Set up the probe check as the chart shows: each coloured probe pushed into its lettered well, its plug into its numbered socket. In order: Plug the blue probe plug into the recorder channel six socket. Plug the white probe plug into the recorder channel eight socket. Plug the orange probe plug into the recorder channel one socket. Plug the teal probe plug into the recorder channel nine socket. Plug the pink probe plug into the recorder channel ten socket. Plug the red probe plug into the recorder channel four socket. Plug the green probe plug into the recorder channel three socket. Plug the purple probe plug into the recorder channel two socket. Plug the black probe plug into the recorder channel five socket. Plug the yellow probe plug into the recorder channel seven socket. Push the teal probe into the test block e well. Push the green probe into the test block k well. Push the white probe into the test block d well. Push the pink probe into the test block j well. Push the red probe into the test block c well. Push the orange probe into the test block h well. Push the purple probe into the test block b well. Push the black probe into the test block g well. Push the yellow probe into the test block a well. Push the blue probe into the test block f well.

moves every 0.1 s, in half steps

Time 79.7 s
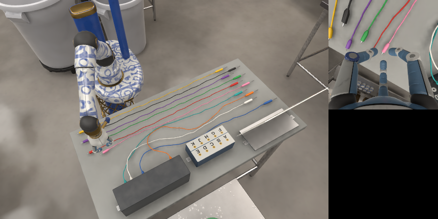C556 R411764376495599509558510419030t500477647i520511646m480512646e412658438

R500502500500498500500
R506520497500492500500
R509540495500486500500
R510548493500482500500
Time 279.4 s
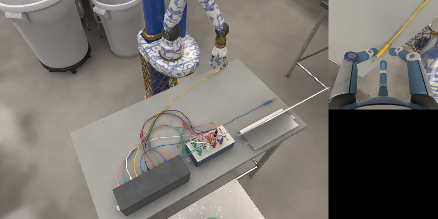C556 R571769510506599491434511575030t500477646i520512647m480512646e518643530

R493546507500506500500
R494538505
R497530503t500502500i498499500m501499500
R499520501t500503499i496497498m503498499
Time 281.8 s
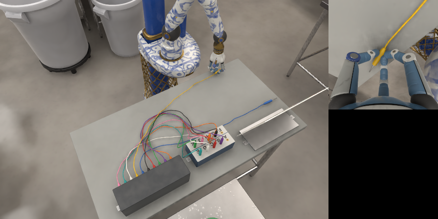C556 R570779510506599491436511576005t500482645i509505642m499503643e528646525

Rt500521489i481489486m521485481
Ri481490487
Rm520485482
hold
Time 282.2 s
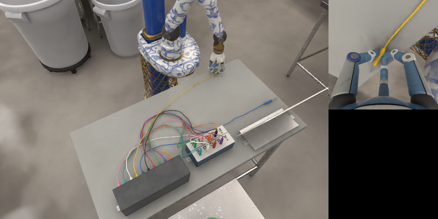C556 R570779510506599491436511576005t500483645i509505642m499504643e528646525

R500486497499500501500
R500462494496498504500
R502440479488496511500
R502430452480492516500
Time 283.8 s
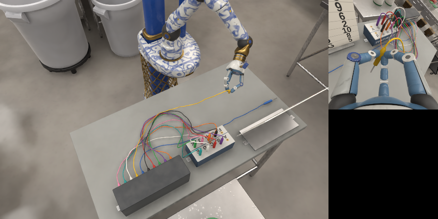C556 R569734436464550421410506544005t500483645i509505642m499504643e537652518

R500498361464484528500
R500504361464484528500
R498508365465484527500
R496510378466484526500
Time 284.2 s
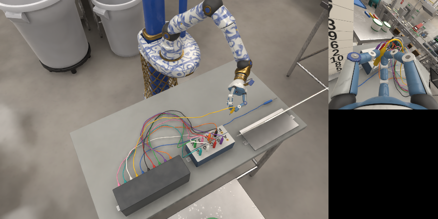C556 R568733404465518408406495535005t500483645i509505642m499504643e548665506

R490510392472486520500
R484514406480488516500
R483520426485492511500
R486530450490494507500
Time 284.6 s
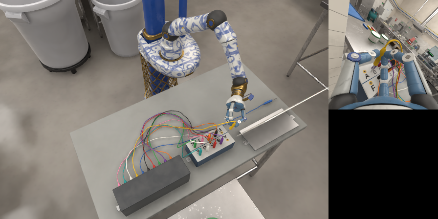C556 R565735386469502405405490531005t500483645i509505642m499504643e553677496

R491528473494496505500
R496518490
R500508497
R500504500500498500500
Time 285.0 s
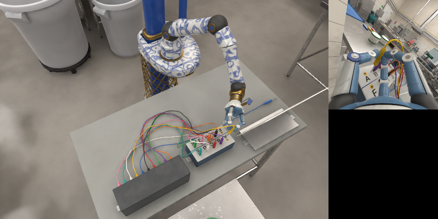C556 R565739383470500404405488529005t500483645i509505642m499504643e555682494

hold
hold
hold
R500506500498500489500
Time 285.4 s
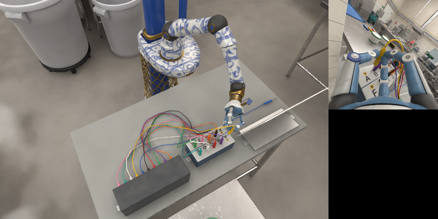C556 R565739383471500404405489529005t500483645i509505642m499504643e555682494

R497512500495500480500
R497514500495500477500
R497512500494500479500
R499510501496500487500
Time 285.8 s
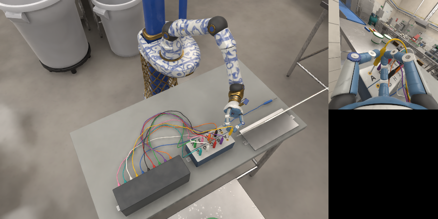C556 R564742383471500404404505529005t500483645i509505642m499504643e555683492

R499510499
R495514494
R492518491
R495516494
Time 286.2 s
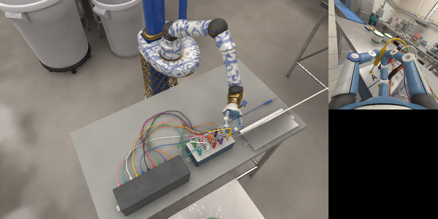C556 R563745382471501404404506529005t500483645i509505642m499504643e555685491

R499510499
R501506501
hold
R500500500
hold
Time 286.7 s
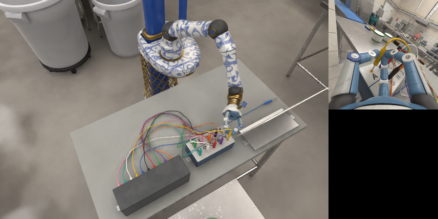C556 R563746382471501404404506529005t500483645i509505642m499504643e556686491

R500500500501500499500t500522487i477487483m524483477
R501508501507500496500t500525484i474485478m527481472
R500514503514500495500t500526484i473485477m528480471
R499516501524500494500
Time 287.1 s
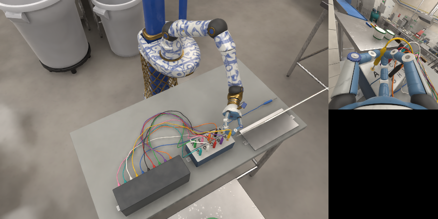C556 R564748382471508405405506529005t500484644i509505642m499504643e555685491

R499516501531500493500t500526484
R499518499533500491500
R500514500532500490500
R500520500523500492500m527480470
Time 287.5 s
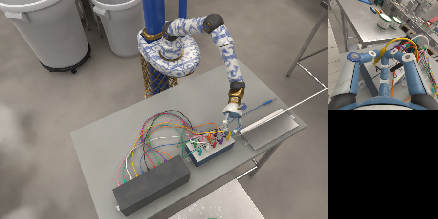C556 R564750383472529408405507531005t500484644i510504642m500504643e549678490

R500526497514500498500
R500526497508500500500
R499524499507500499500t500520489i478488484m521484479
Rt500507497i492496496m508494494
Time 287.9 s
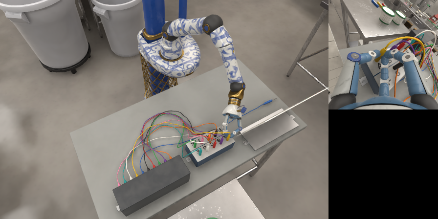C556 R564754383473534410405506531005t500484644i510505642m501505643e548679489

R499506499504500499500t500499500i500500501m499500500
R497502497t500498500i501500500
R497496497503500500500t500498500i500500499m498501500
R497490497503500500500t500498500i501500499m499501499
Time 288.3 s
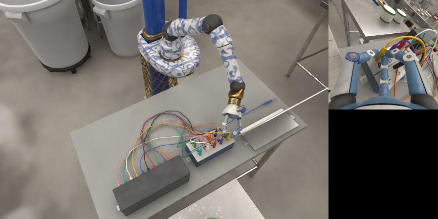C556 R564754383473536411405506531009t500481644i512506643m498506644e548678489

R497488497t500498500m498501499
Rt500498500m499501500
R499496499
hold
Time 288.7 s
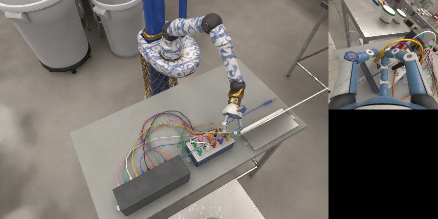C556 R563753382473536411405506531012t500479644i513506643m496507644e547677490

hold
hold
R506480519501502499500t500501500
R514460542506504495500
R529450566513508488500t500500501i501501501m497501500
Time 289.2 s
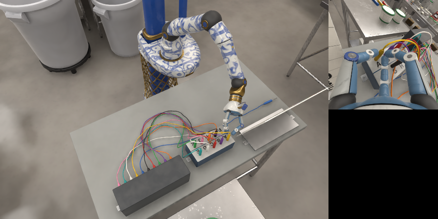C556 R565749386473538412405507532012t500480644i513506643m496507644e546673492

R541458579522514482500t500497501i505504502m489504501
R556476590532518476500t500497501i506505503m486505502
R566492594538522470500t500499501m487504502
R571500595541522468500t500500501i504503502
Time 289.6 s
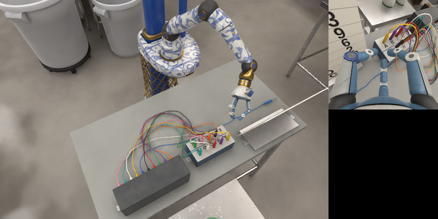C556 R574744402472556422410514542023t500477645i517509645m486510645e542665499

R574506592541522468500m496501501
R576510585541524468500
R581512578541524468500
R589518573539522469500
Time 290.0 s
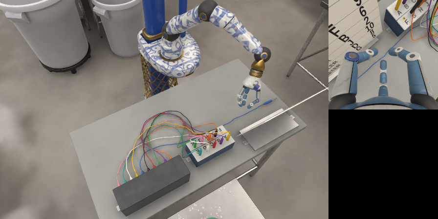C556 R592746423479583448425519563029t500477646i520511646m481512647e543666498

R598524567536518472500
R607530556535518473500
R613534548535518473500
R613538542532518473500
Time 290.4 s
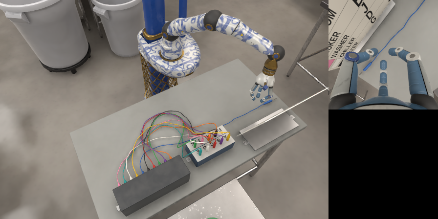C556 R614752436491596473437516576029t500477646i520511646m481512647e551678493

R606538538531516474500
R582536530523512478500
R557536523515508486500
R535536520506504492500
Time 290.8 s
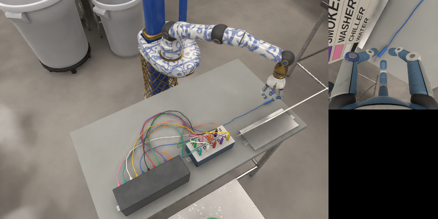C556 R632760443503599489446510584029t500477646i520511646m481512647e560694491

R522534518
R510522510
hold
hold
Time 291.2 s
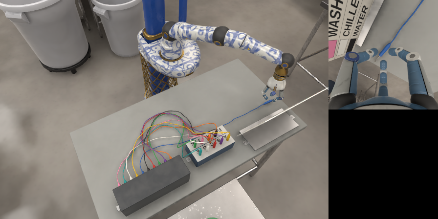C556 R635765445504599490447511584029t500477646i520511646m481512647e562696491

R500498500
R500502500
R496518504
R491538508
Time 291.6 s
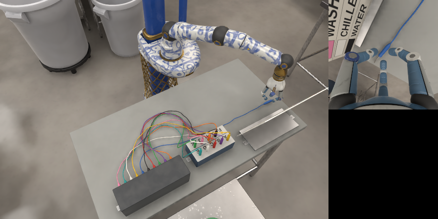C556 R634767446504599490447511584029t500477646i520511646m481512647e561696491

R487546509
R488548508501498499500
R493540507
R497530503t500502500i499499500m501499500
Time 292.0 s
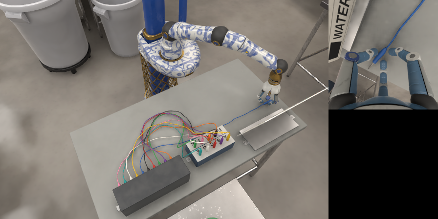C556 R633777448505599491446511584029t500477646i520511646m481512647e560695489

R500520500t500504499i495497498m505496498
R499514499t500501500i499499500m502499500
R500510497t500504501i497498501m503498501
R500510497t500503501
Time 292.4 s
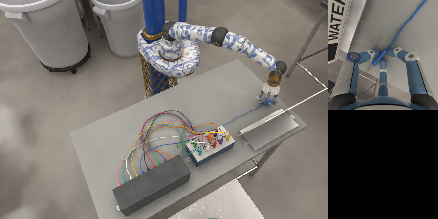C556 R633778447505599491446511584021t500481647i516509646m484509646e560696489

Rt500504500i498499501m502499501
Rt500506500i497498501m503498501
Ri497498501m503498501
Rt500501499i501500500m500501500
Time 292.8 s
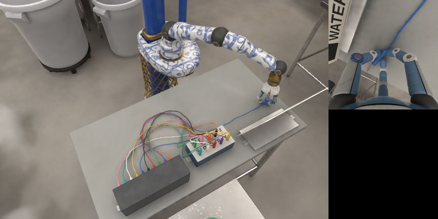C556 R633778447505599491446511584016t500484648i514508647m486508647e560696489

Rt500509494i490494494m510494494
Rt500518489i480488486m520488486
Rt500523486i474485481m525485481
Ri480485485m519485485
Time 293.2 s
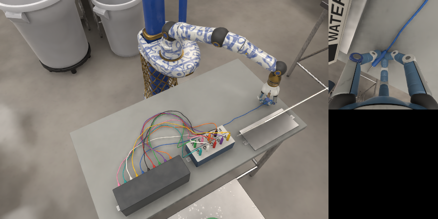C556 R633779447505599491446511584007t500486645i507508642m495507642e560696489

Rt500522487i484485488m514485489
Rt500521488i485484488
Rm513484489
R501502499500500503500
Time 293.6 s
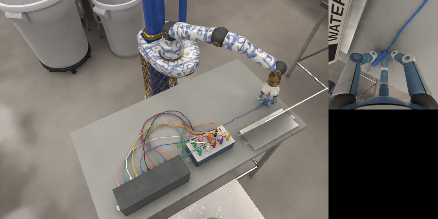C556 R633779447505599490446511584006t500486645i507508643m495507642e560696489

R499480499497498506500i486483487m512483488
R493456495493496507500t500523486
R479432489484492515500
R461424482475488523500t500522487
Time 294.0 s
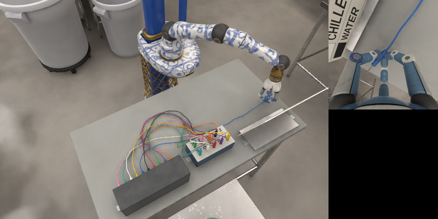C556 R631771446500599485443512581006t500486645i507507643m495507643e560693492

R443418471468484530500i487483488m511483488
R428414466462482535500
R422414463462482538500
R421418462460482540500
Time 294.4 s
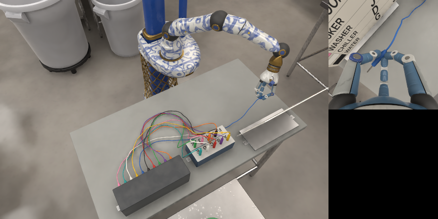C556 R614751437479588457429517568006t500486645i507507643m495507643e557680499

R421426459459482538500t500523486i488482488m510482489
R421434459459480538500
R417442454459480538500
R414452451459482538500
